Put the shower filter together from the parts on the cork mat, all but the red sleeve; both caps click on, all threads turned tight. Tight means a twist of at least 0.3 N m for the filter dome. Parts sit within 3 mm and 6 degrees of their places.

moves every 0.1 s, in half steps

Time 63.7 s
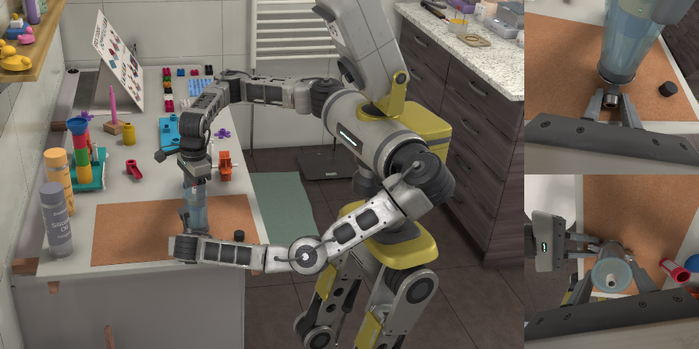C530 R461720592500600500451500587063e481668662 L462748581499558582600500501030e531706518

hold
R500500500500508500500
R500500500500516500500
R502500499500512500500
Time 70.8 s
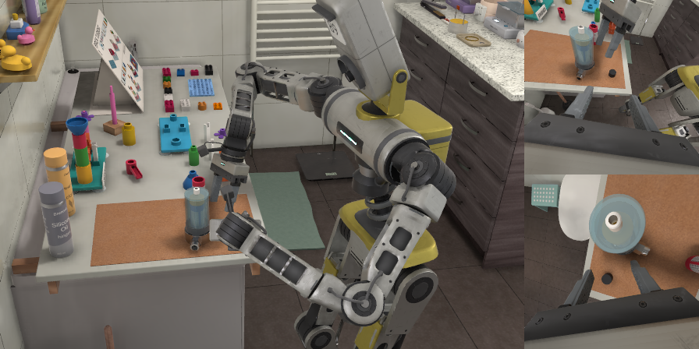C530 R479727595479592468438513578066e498670684 L491712549498558581600501502064e554707482

R538538504488444522500 L514484489
R538536504488446522496
R538536504489446519500
R537534505490450518500
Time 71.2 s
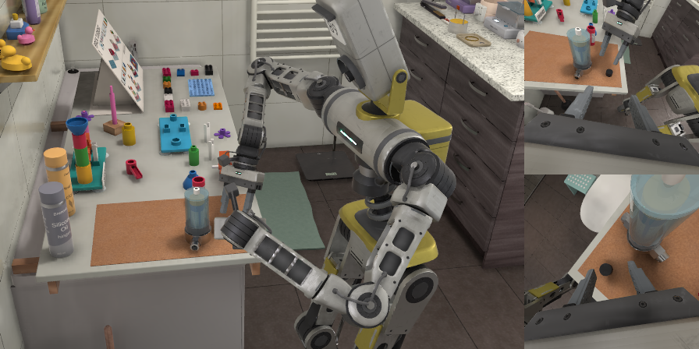C530 R487735596481585452411506544057e507669691 L493709547499558582600500501064e556707480

R528526503493462514500
R518518503494476509500
R508508502498488504500
R503502501500496500497
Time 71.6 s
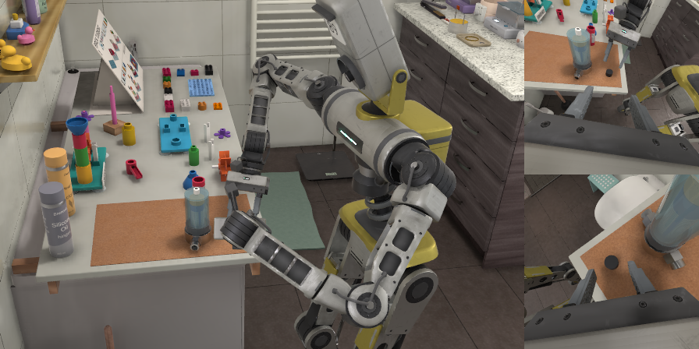C530 R492740597486582445403500525057e510668693 L493710547499558582600500501064e555707480

R500500500500500500500
hold
R500500500
hold
hold
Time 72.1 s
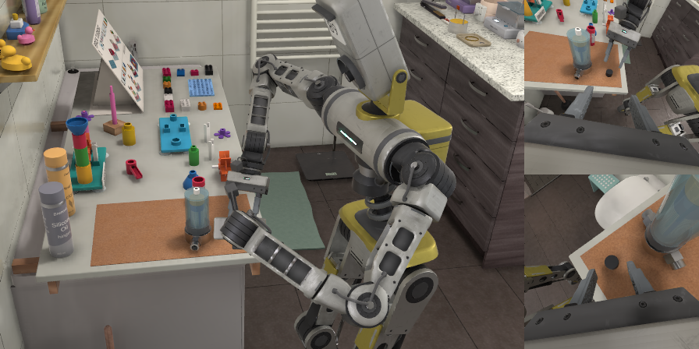C530 R492740596486582445403500525054e510668693 L493710547499558582600500501064e555707480

R497510492
R495520484
R493530478
R494536475
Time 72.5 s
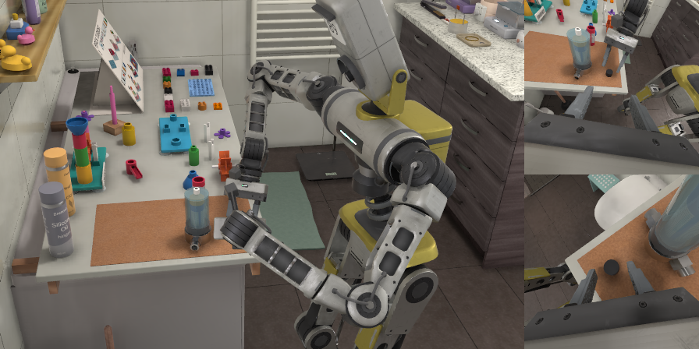C530 R491745593486582445403500525054e506672691 L493710547499558582600500501064e555707480

R496530479e475524476
R496520486e481512481
R497510492
hold
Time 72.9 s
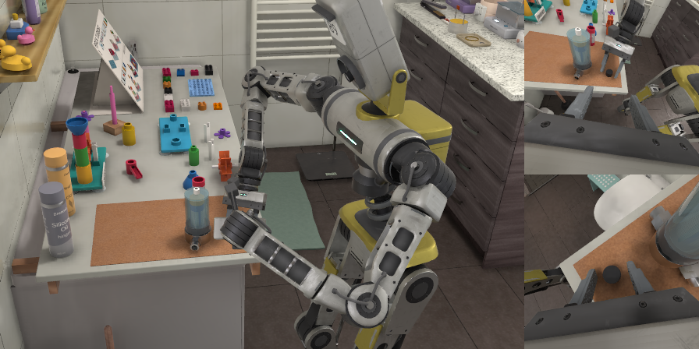C530 R490749590486582444403500525054e502675687 L492709547499558582600500501064e555707480

hold
R498500501500500500467
hold
hold
